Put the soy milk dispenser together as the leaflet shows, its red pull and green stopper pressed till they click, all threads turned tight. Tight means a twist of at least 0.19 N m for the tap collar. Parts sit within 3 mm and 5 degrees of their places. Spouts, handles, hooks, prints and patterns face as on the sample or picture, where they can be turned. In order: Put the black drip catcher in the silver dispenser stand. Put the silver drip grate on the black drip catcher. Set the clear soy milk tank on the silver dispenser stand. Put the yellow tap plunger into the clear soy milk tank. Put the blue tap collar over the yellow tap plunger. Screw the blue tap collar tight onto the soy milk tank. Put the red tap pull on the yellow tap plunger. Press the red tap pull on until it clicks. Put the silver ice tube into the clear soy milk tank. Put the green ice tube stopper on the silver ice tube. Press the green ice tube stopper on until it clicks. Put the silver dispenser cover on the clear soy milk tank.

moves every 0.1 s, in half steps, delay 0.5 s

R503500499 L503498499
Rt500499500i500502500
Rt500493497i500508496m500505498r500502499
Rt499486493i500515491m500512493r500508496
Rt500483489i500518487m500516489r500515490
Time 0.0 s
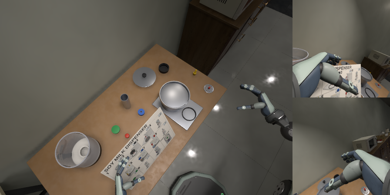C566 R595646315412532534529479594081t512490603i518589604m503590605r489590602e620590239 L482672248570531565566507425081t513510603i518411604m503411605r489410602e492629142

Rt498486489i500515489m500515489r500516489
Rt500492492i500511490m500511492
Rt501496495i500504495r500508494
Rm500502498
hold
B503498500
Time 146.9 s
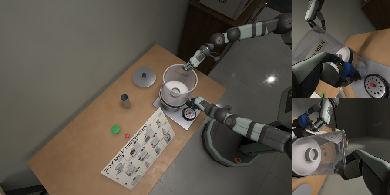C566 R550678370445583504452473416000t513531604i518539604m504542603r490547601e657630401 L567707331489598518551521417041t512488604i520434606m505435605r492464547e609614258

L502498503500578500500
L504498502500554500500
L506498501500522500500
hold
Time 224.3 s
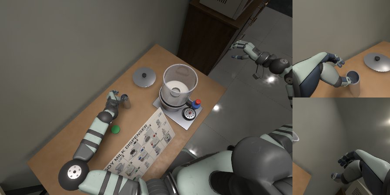C566 R605655382447570547454429553033t512516604i518562605m504561605r490562602e673666289 L454706345539581543574500433041t513488604i520434606m505434605r492466555e438638245

L501498498
hold
hold
hold
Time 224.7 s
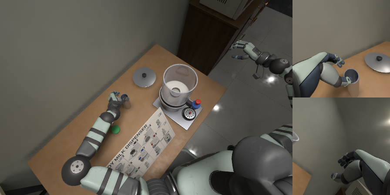C566 R605655382447570547454429553033t512516604i518562605m504561605r490562602e673666289 L455709345539581544575500434041t513488604i520434606m505434605r492466555e438639246

L506514502t500503500i500497500m500496500
L510530507t500506500i500493500m500493500
L510538509t500509500i500490500m500490500
L506538508t500511500i500489500m500489500
L505534504
L504528501
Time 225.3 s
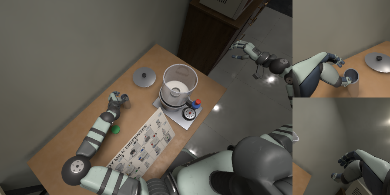C566 R605655382447570547454429553033t512516604i518562605m504561605r490562602e673666289 L456710346539581544575500434042t513488604i520434606m505434605r492466555e438640247

L501516498
Lt500501500
hold
L501498498
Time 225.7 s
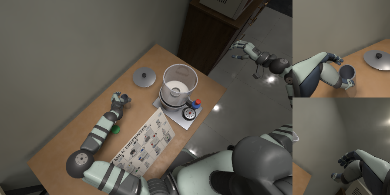C566 R605655382447570547454429553033t512516604i518562605m504561605r490562602e673666289 L457718348539581544575500434065t513499605i520422606m505421605r492466555e439643252

hold
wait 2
Lt500496500i500502499m500504500
Lt500495500i500503500m500505500
Lt500495500i500504500m500505500
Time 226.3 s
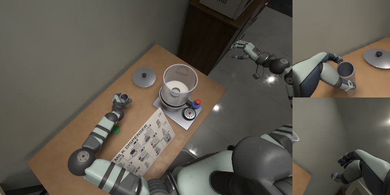C566 R605655382447570547454429553033t512516604i518562605m504561605r490562602e673666289 L458721348539581544575500434068t513501604i520421606m505420605r492466555e439644253

Lt500495500i500505500m500505500
Lt500495500m500505500
Lt500495500i500504500m500505500
Lt500496500i500505500m500505500
Lt500496500i500505500m500505500
Lt500501500i500505500m500501500
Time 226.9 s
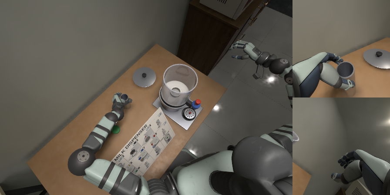C566 R605655382447570547454429553033t512516604i518562605m504561605r490562602e673666289 L458721348539581544575500434059t513497605i520424606m505425605r492466555e439644253

Lt500496500i500501500m500502500
Lt501486499i500505500m500505499r500500498
Lt501477497i499508499m500510498
L501482498t501476496i499510499m500511498r500500497
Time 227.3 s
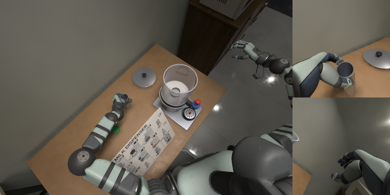C566 R605655382447570547454429553033t512516604i518562605m504561605r490562602e673666289 L458721348539581544575500434049t513492605i520430605m505431605r492466555e439644253

L502450499t501476495i499513498m500513497
L511418499500502500500t502476495r500500498
R502498494 L523398498500504500500r500500498
L534392499500506500500t504477496m499513497r500500498e512452487
L535392500500506500500
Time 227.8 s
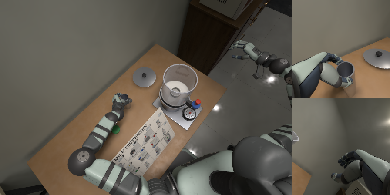C566 R605655382447570547454429553033t512516604i518562605m504561605r490562602e673666289 L458720348539581544575500434046t513490605i520431605m505432605r492466554e439644253

L535394500500506500500r500500498
L537396500500506500500
L537396500500506500500
L537396500502506501500t502476495r500499498
